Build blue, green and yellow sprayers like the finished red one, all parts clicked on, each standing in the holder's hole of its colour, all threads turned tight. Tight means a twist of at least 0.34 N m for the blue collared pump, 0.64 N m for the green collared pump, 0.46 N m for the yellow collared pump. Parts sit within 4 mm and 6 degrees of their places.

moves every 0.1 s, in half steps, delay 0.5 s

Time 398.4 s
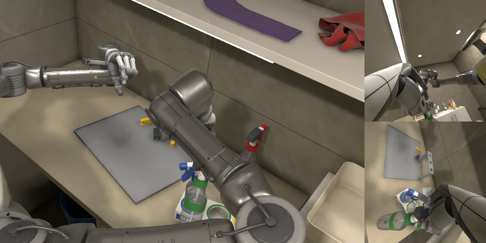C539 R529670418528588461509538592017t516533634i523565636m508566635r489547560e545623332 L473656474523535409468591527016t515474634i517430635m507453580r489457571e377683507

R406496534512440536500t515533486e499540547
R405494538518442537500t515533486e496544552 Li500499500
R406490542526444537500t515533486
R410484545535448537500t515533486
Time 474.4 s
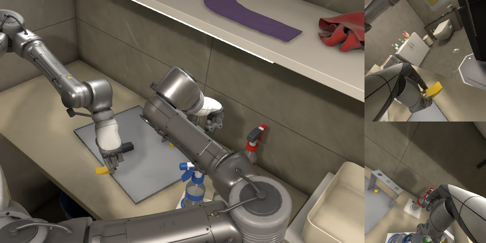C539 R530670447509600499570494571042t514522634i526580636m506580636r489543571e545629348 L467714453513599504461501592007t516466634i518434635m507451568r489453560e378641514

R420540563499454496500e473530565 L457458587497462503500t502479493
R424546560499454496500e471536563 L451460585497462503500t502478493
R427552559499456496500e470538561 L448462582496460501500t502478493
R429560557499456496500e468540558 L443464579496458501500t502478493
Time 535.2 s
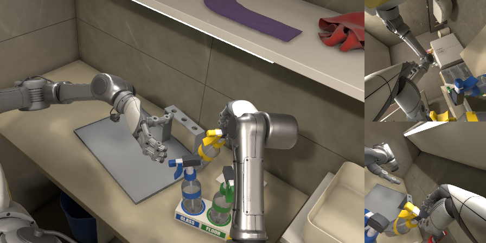C539 R548665444488592536477462590016t515531634i527563635m506563635r489547560e543677335 L511668436597524491507511599104t506539615i525358612m507357612r489357608e397690501

Rt508550474 Lm502527470r502539457
Rt508550474 Lt501494502r502509478
Rt508550474 Li500502501m500502493r501501493
R499496498500502500500t508550474 Lm500501496r501501495
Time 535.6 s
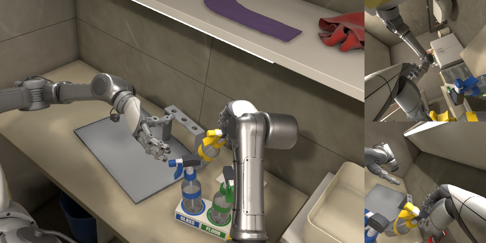C539 R548665444488592536477462590016t515531634i527563635m507563635r489547560e543677335 L511668436597524491507511599104t506532621i521366622m505391621r487377618e397690501

R511490498501512496500t508550474
R528482496502524492500t508550474
R549480485499530485500t508550474
R564482470494528480500t508550474
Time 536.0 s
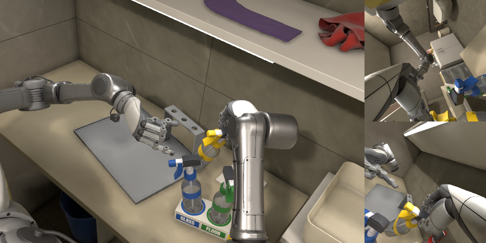C539 R548665444488592536477462590016t515531634i527563635m507563635r489547560e543677335 L511668436597524491507511599075t509511633i516387634m506452584r489456576e397690501

R568496456487512476500t508550474
R565512443479492477500t509550474
R551526438474470480500t509550474
R537534439472456481500t509550474
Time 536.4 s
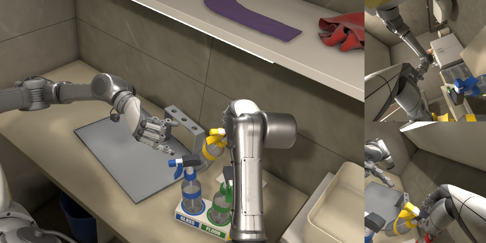C539 R551663444493593537484462591016t515531634i527563635m507563635r489547560e543677334 L511668436597524491507511599073t509510633i516389635m506453581r489457571e397690501

R520540447475448486500t509550474
R506538456478446491500t509550474
R497530470483454494500t509550474
R494520482488466497500t509550474
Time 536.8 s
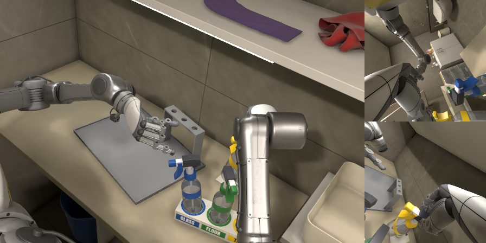C539 R566663435511595529487473595016t515531634i527563635m507563635r489547560e545670328 L511668436597524491507511599073t509510633i516389635m506453581r490457571e397690501

R494508492494482499500t509550474
R495500497t509550474
Rt509550474
Rt509550474
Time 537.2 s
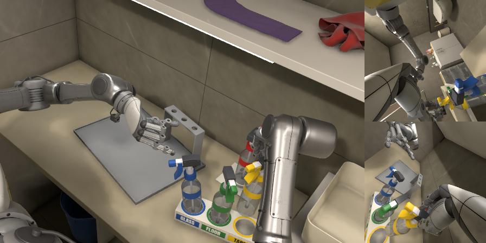C539 R572672423514598516452493587016t515531634i527563635m507563635r489547560e546665326 L511668436597524491507511599073t509510633i516389635m506453581r490457571e397690501

Rt509550474
Rt509550474
Rt509550474
R495500495t509550474
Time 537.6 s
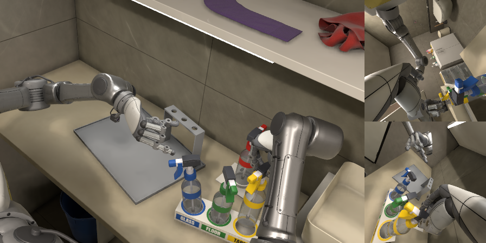C539 R571675421513598513439498579016t515531634i527563635m507563635r489547560e546664328 L511668436597524491507511599073t509510633i516389635m506453581r490457571e397690501

R494504488498500500500t509550474
R495506487t509550474
R494504488
R496502493
hold
R496498499
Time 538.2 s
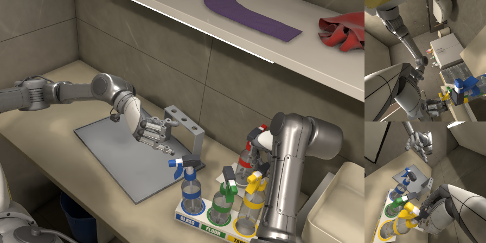C539 R571675420513598513439498579016t515531634i527563635m507563635r489547560e546664327 L511668436597524491507511599073t509510633i516389635m506453581r490457571e397690501

hold
hold
hold
R498496500502500499500
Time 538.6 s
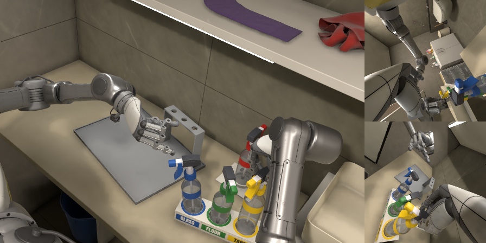C539 R571676418513598512439498579016t515531634i527563635m507563635r489547560e546665325 L511668436597524491507511599073t509510633i516389635m506453581r490457571e397690501

R498498500
R496502499
R496504499
R496506499
R496508499
R496508499
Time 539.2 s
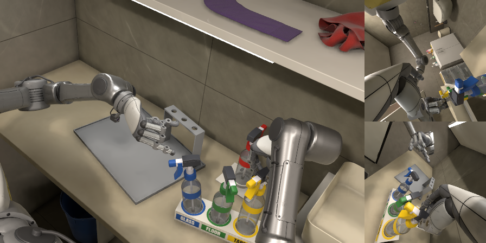C539 R571677418513598513439498579016t515531634i527563635m507563635r489547560e546665325 L511668436597524491507511599073t509510633i516389635m506453581r490457571e397690501

R498504500
hold
hold
hold
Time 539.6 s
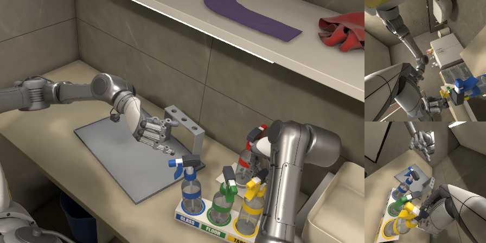C539 R571678418514598513439498579016t515531634i527563635m507563635r489547560e546666324 L511668436597524491507511599073t509510633i516389635m506453581r490457571e397690501

R496508499
R496518499
R496528499
R498528500
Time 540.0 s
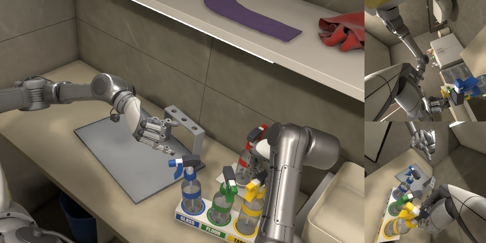C539 R571679418514598513439498579016t515531634i527563635m507563635r489547560e546667324 L511668436597524491507511599073t509510633i516389635m506453581r490457571e397690501

R498526500
R496518499
R496508499
hold
hold
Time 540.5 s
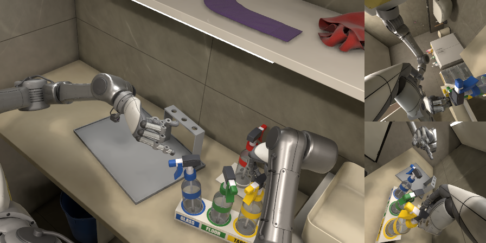C539 R571683418514598513439498579016t515531634i527563635m507563635r489547560e545669323 L511668436597524491507511599073t509510633i516389635m506453581r490457571e397690501

hold
Li502499500m500500504
Li505499500m499495523
Li507499500m499474545
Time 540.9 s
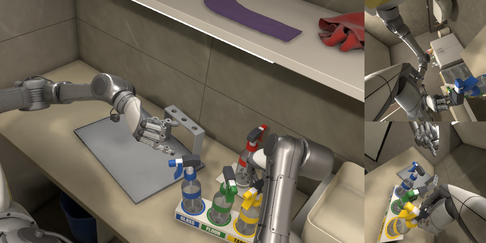C539 R571688418514598513439498579016t515531634i527563635m507563635r489547560e544672323 L511668436597525491507511599073t509510633i516389635m506453581r490457571e397690501

Li507499500m500450547
Lm501447531
Lm501458510
Lm501479501
hold
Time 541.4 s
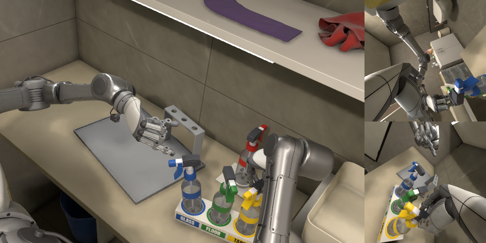C539 R571688418514598513439498579016t515531634i527563635m507563635r489547560e544672323 L511668436597524491507511599073t509510633i520389635m506452595r490457571e397690501

Rt508540483i495481492m499482491
Rt503514497i498494498m499493498 Lm500499500
Rt500499500i500501500m499500500
Rm499501500
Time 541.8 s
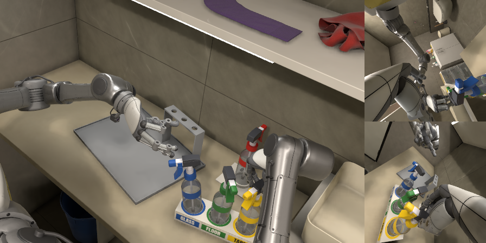C539 R571688418514598513439498579016t515531634i527563635m507563635r489547560e544672323 L511668436597524491507511599102t509510633i525391636m506393636r490457571e397690501

Ri500501500
Rt500501500i500501500m500501500
Rt500498499i500503499m500503499
Rt500497499i500508499m500507499r500499503
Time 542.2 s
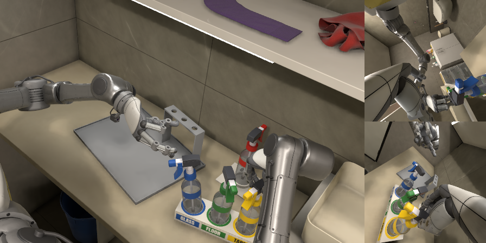C539 R571688418514598513439498579018t515529635i527563636m507564635r489547560e544672323 L511668436597524491507511599104t509510633i525390636m507388635r490457571e397690501

Rt499496499i499509500m500509500r500497507
Rt500499500m500506500r500497507
R496494499t500502500i499502500r500498507 L498498500500498502500t501495501i501499500m500502500
R494476499i499500500 L500498500500498508500t501492501i501502500m500505500
R495454497r500500503 L502498500500498518500t502489501i500506500m500508500
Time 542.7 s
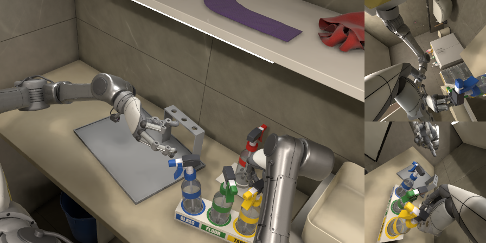C539 R571688418514598513439498579023t515527634i527566635m507567635r489547560e544672323 L511668436597524491507511599104t509510633i525390636m507387635r490457571e397690501

R495448497 L508498500500498529500t502489500i500509500m500510500e529448515
R495456497t500501500r500500501 L514500501500498537500t502489500i500510499m500511500e540438513
R497472497 L520502503500498543500t502490500i500510499m500511500
L524504503500496545500t502490500i500510500m500511500
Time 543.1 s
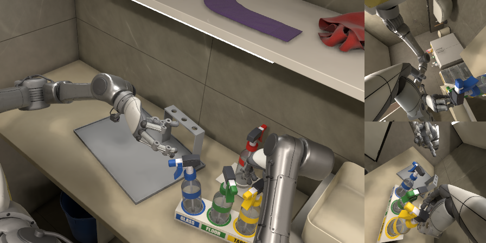C539 R571687418514598513439498579032t515526634i526574635m507574635r489544569e544671323 L511668436596526491506511599102t509508633i525390636m507388635r490457571e397690501

L524506503500496545500t502489500i500510500m500511500
L524508503500496543500t502489500i500510500m500511500
L524508502500496543500i500511500m500511500
L524510502500496543500t500491499i500505500m500505499r500500499
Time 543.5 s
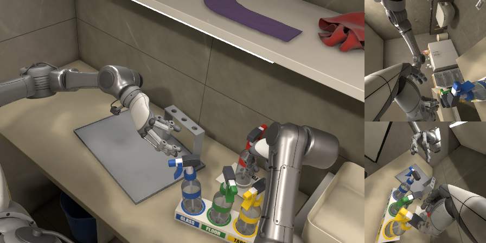C539 R570678417514598513439498579030t515527634i525574635m507574635r489544571e546667323 L513669436588546493502512599076t511494634i526402636m507401635r490457571e402679504

L522512503501498541500t500502500i500501500m500501500r500500501
L518512502500498535500t500501500i500501500m500501500r500500501
L512510501500498525500t500491499i500507499m500506499r500499500
L506506499500498516500t502473493i499515497m500514496r500500497
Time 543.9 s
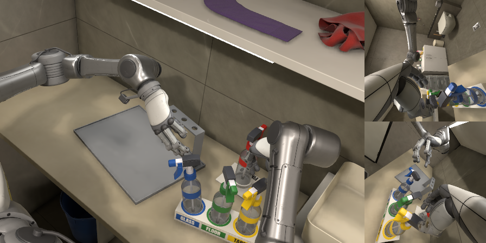C539 R570677417514598513439498579030t515528634i525574635m507574635r489544571e546666324 L518673437569572495496512599050t513481634i525415635m507415635r490457571e413665504

L500504500t500500501i500501500m500501500r499500500
Lt498510502i500495501m500496502r500500501
hold
hold
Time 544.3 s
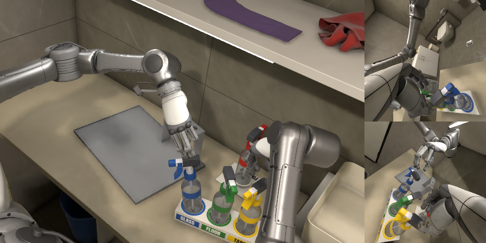C539 R570678417514598513439498579030t515528634i525574635m507574635r489544571e546666323 L523676438546589495491510599044t514479634i525419635m507419635r489457572e425656499

Lm500499500
hold
L496500499
L500514500
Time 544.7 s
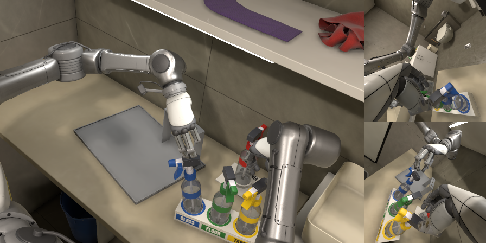C539 R570677417514598513439498579030t515528634i525574635m507574635r489544571e546666323 L523677438541591496490509599036t514475634i525422635m507422635r489457571e428655498

L504528501
L506534499
L506532499
L504528499
L502522500500502500500
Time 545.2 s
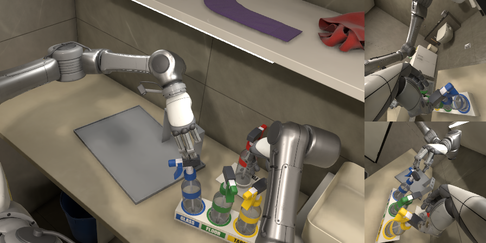C539 R570677417514598513439498579030t515528634i525574635m507574635r489544571e546666323 L523678437542591496490509599042t514479634i525421635m507420635r489456571e428655498

L500512500
hold
hold
Lt501497500i500501500m500502500
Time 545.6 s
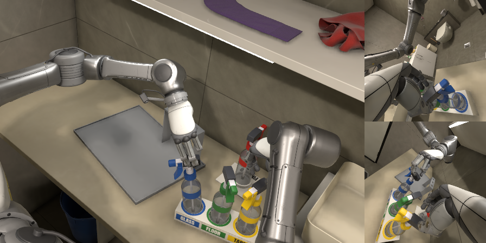C539 R570677417514598513439498579030t515528634i525574635m507574635r489544571e546666323 L525685438541591496490509599042t514479634i525421635m507420635r489456571e429659497

Lt501494500i500505500m500505500
Lt501494500m500505500
Lt501495500i500505500m500505500
Lt501495500i500505500m500505500
Lt501496500i500505500m500505500
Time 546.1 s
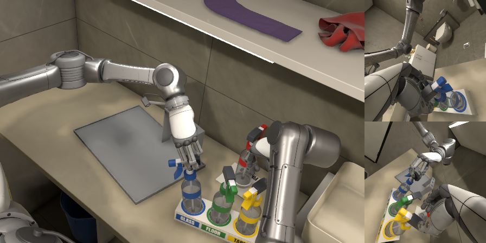C539 R570677417514598513439498579030t515528634i525574635m507574635r489544571e546666323 L526687437541591495491509599042t514478634i525421635m507420635r489456571e429661496

Lt501495500i500505500m500505500
Lt501496500i500505500m500505500
Lt501495500i500505500m500506500
Lt500496499i500501500m500502499
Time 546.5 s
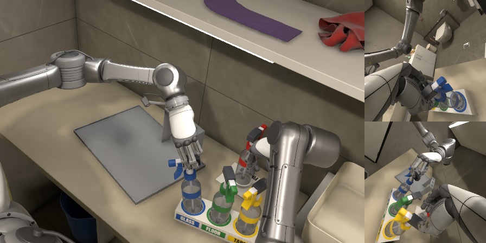C539 R570677417514598513439498579030t515528634i525574635m507574635r489544571e546666323 L526687437541591495491509599029t515472634i525426635m507426636r489456571e429661496

Lt501487496i499504498m500505497r500500498
Lt502479493i499508497m500508496r500500497
Lt502478492i499510496m499510495r500500497
Lt502479493i499511497m499511496r500500497
L496498499t502480493r500500497
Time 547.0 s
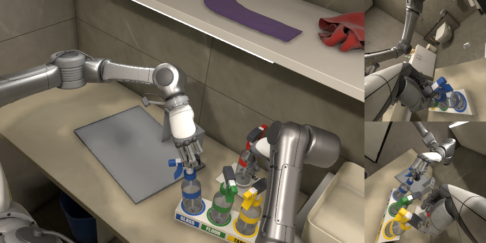C539 R570677417514598513439498579030t515528634i525574635m507574635r489544571e546666323 L526687437541591495491509599020t515468635i526432636m507432636r489456571e429660496

Lt502480493r500500497
Lt502479493r500500497
L498498500t502479493r500499497
L506492499501500504500t502479493r500499497
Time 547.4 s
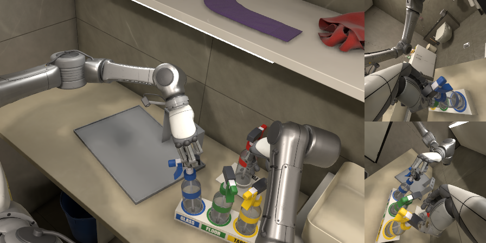C539 R570677417514598513439498579030t515528634i525574635m507574635r489544571e546666323 L526687437541591495491509599017t516466634i526432635m507432635r489456568e429661496

L515488495504500509500t502479493r500499497
L525488487507500514500t502479493
L531494482510498519500t502479493r500499498
L531496482510498519500t502479493
L526498485509500514500t502479493r499498499
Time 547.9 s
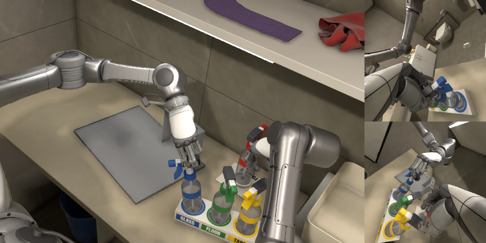C539 R570677417514598513439498579030t515528634i525574635m507574635r489544571e546666323 L526687437541591495491509599017t516466634i526432635m507432635r489456564e429661496

L512498493504500507500t502479493
Lt502479493
Lt502479493
Lt502479493
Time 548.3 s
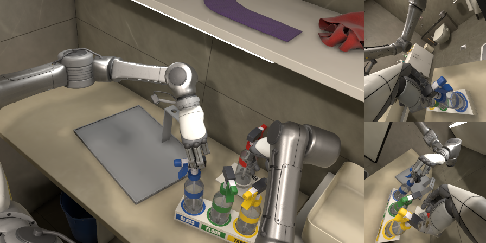C539 R570677417514598513439498579030t515528634i525574635m507574635r489544571e546666323 L531686435532595499490504599017t516466634i526432635m507432636r489455561e438655490

Lt502479493m500511495
Lt502479493
L498498500t502479493
L498502500500500502500t502479493
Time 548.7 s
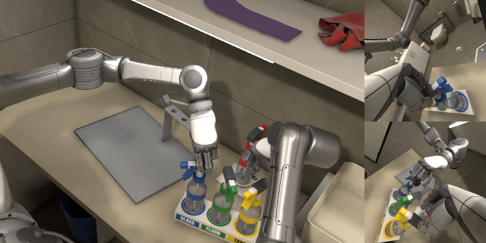C539 R570678417514598513439498579030t515528634i525574635m507574635r489544571e546666323 L535686434525597503490500599017t516466634i526432635m507432636r489453560e444651485

L498506500t502479493
L498506500500500502500t502479493
Lt502479493
Lt502479493
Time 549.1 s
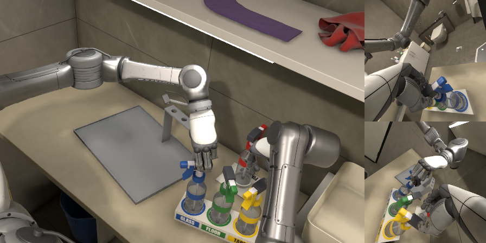C539 R570677417514598513439498579030t515528634i525574635m507574635r489544571e546666323 L534686434525597503489500599017t516466634i526432635m507432635r488453560e444651485

Lt502479493
Lt501484495i498508497m499508497
Lt500495499i499503499m500503499
Lt500501500i500499500m500499500
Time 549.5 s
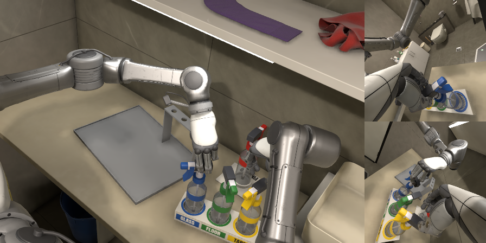C539 R570677417514598513439498579030t515528634i525574635m507574635r489544571e546666323 L535688434524597503489500599017t516466634i526432635m507432635r488453560e445652484

hold
Li500499500m500499500
Lt500500499i500499500m500499500
Lt500502500i500497500m500497500
Lt499506500i500493500m500493500r500502503
Lt499506500i500495500m500494500r500501505
Lt499504500r500501506
Lm499500500r501501506
Lr501501505
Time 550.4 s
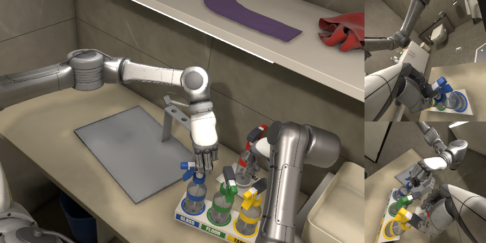C539 R570677417514598513439498579030t515528634i525574635m507574635r489544571e546666323 L535688434524597503489500599022t515469634i526430635m507430636r488453560e445652484

R497496497t499497500i500503500m500502500 L496494501r500502504
R492484482505510505500t499494500i500506500m500506500 L494478501r500501503
R487472460509524512500t498491500i500509500m500509500 L492458498t500501500i500498500m500498500r500501502
R477464431514536520500i500507500 L489442495t499505500i500495500m500495500
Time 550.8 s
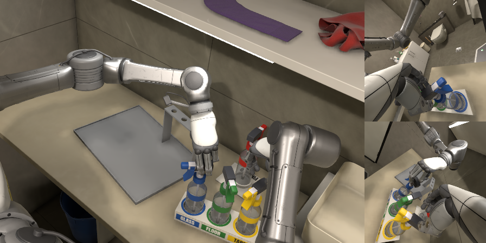C539 R570677417514598513439498579030t515528634i525574635m507574635r489544571e546666323 L535688434524597503489500599033t514474634i526425635m507424636r489454565e445652484

R467460412517544524500 L486438489t499508500i500492500m500492500
R455464412518546527500 L482452471
R446472424516542526500t500499500 L477470449
R451486446512528521500 L471492430t500501500
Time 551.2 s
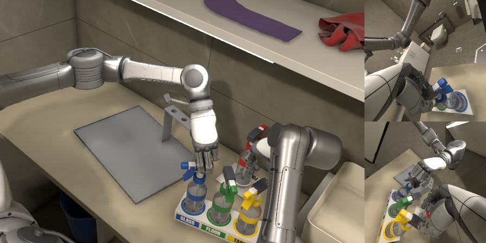C539 R570676415512598515443495582038t514524634i525578635m507578635r489544571e546666321 L535685434524597503489500599033t514475634i526425635m507425636r489456571e445651484

R463498467505516513500 L468504415
R478502487502508509500 L468514408500498502500
L470518409
Re503502507 L471522411e520516478
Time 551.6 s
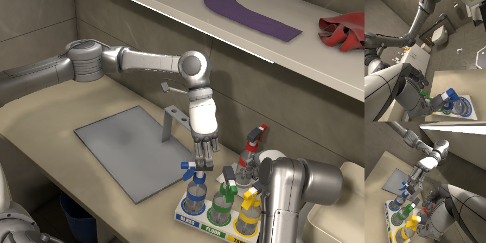C539 R562668398501597525474476594049t513519634i525583635m507583635r489544571e540669298 L532674429524597503489500599048t513482634i526417635m507417636r489457571e445644485

L471522419498500500500
R496498499 L477516439
L484510461
L491504484
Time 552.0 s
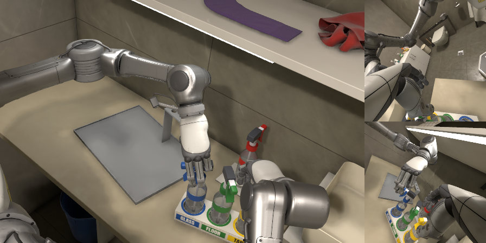C539 R555667392496596529487470595049t513518634i525583635m507583635r489544571e534671285 L526676411523597504488499599049t513482634i526417635m507417636r489457571e446643483

L495500495
L496498499
hold
hold
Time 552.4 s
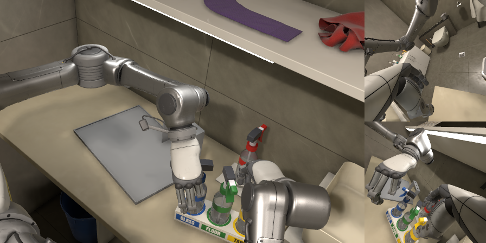C539 R556668392495596529487471595049t513518634i525583635m507583635r489544571e534671285 L521680396523597503488499599049t513482634i526417635m507417636r489457571e450644479

hold
hold
hold
hold
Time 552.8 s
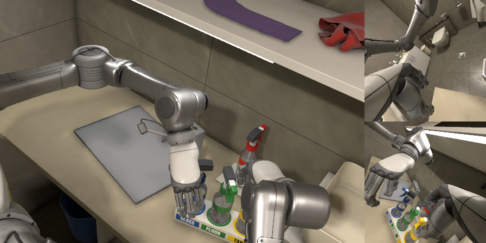C539 R556668392495596529487471595049t513518634i525583635m507583635r489544571e534671285 L521681395523597503488500599049t513482634i526417635m507417636r489457571e451645478

hold
hold
hold
hold
